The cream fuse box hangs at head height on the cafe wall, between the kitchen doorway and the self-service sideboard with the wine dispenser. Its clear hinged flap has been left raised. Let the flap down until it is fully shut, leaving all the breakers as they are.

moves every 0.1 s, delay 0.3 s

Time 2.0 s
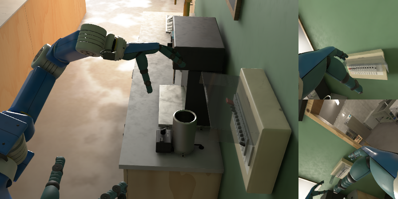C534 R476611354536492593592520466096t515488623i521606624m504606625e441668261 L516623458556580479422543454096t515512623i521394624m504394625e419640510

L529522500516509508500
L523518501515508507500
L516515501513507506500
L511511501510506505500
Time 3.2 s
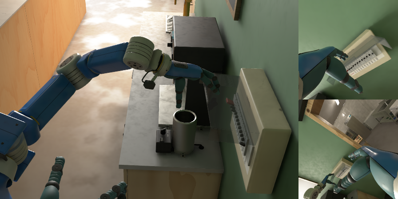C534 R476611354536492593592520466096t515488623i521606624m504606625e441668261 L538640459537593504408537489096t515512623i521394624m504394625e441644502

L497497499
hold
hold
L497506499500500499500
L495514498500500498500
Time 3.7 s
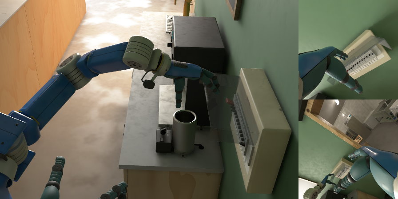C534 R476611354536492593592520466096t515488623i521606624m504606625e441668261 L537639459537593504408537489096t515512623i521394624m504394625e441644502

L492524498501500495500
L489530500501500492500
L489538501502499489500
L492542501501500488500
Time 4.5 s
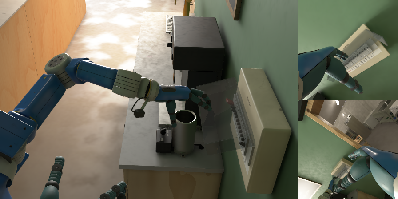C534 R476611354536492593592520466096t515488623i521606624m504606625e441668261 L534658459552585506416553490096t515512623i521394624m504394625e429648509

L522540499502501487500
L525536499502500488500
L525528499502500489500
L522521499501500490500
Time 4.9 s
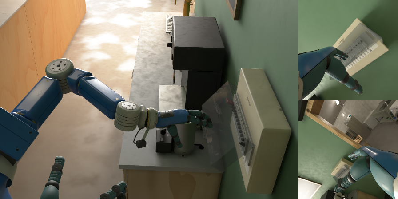C534 R476611354536492593592520466096t515488623i521606624m504606625e441668261 L540677458567574508427568491096t515512623i521394624m504394625e428654511

L519513499501500492500
L517508499501500494500
L514503499
L515502499
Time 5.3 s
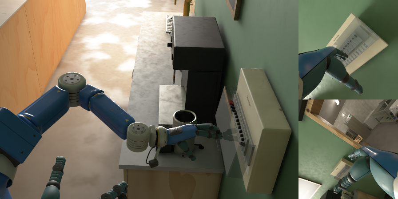C534 R476611354536492593592520466096t515488623i521606624m504606625e441668261 L550688458577563509437577492096t515512623i521394624m504394625e435667510

L517502499i502497499
L518502499i502495498
Li503493498
Li504490497m500497500
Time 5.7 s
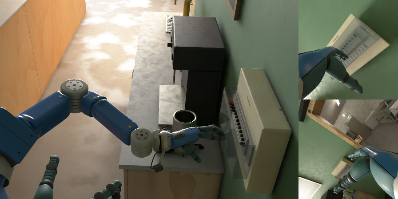C534 R473610354536492593592520466096t515488623i521606624m504606625e441668261 L553688458581559509442581493096t515512623i519399626m504395625e439673508

Li504488496m500496500
Li505487495m500495499
Li505486495
L509504500i506485495m501495499e502492499
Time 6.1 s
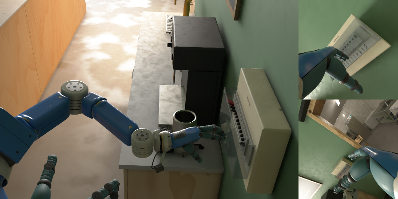C534 R473610355536492593592520466096t515488623i521606624m504606625e441668261 L553688458581557509443582493096t515512623i519401626m504396626e440674507

L498504500i506485495m501495499
L482502501i505486495m500496500
L465500501m499500500
L450497501i498502501m499502501
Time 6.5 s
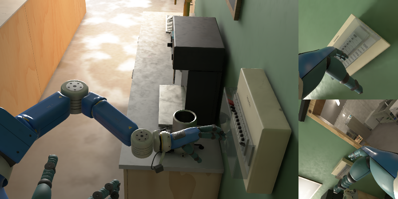C534 R473610355536492593592520466096t515488623i521606624m504606625e441668261 L553688458581558509443582493096t515512623i521396625m504393625e440674507

L443495501i497508503m500503500
L447495502i497508503m500502500
L458497502i498505502
L476499501
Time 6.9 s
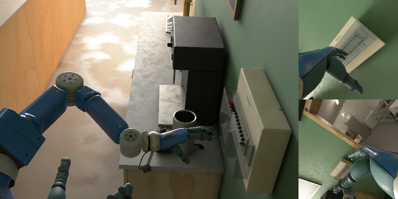C534 R478611354536492593592521466096t515488623i521606624m504606625e441668261 L541690458579560509440580493096t515512623i524387621m504392625e430667512

L491500500
hold
hold
hold
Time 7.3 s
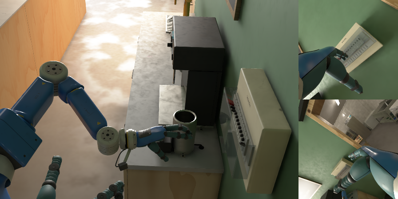C534 R475610354536492593592520466096t515488623i521606624m504606625e441668261 L526689459580560509440580493096t515512623i521394624m504393625e420659514

hold
hold
L497498499
L498498499
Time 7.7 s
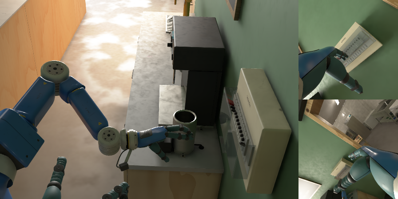C534 R476611354536492593592520466096t515488623i521606624m504606625e441668261 L527689459579560509440580493096t515512623i521394624m504393625e419658514

hold
hold
hold
hold
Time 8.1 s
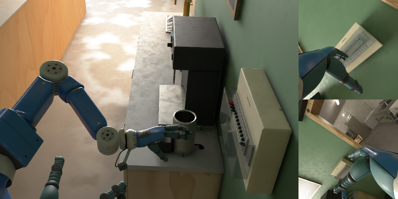C534 R476611354536492593592520466096t515488623i521606624m504606625e441668261 L526689459579560509440580493096t515512623i521394624m504393625e419658514

hold
hold
hold
hold
hold
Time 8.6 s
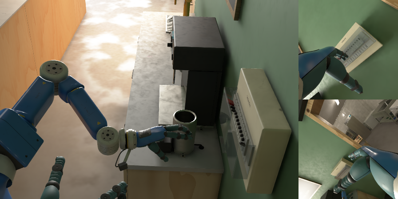C534 R476611354536492593592520466096t515488623i521606624m504606625e441668261 L526689459579560509440580493096t515512623i521394624m504393625e419658514

hold
hold
hold
hold
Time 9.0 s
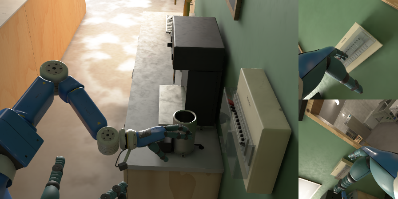C534 R476611354536492593592520466096t515488623i521606624m504606625e441668261 L526689459579560509440580493096t515512623i521394624m504393625e419658514

hold
hold
hold
hold
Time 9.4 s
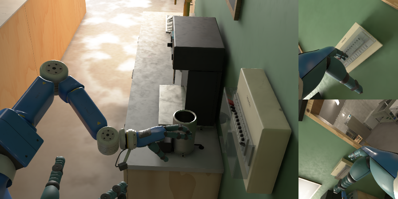C534 R476611354536492593592520466096t515488623i521606624m504606625e441668261 L526689459579560509440580493096t515512623i521394624m504393625e419658514

done
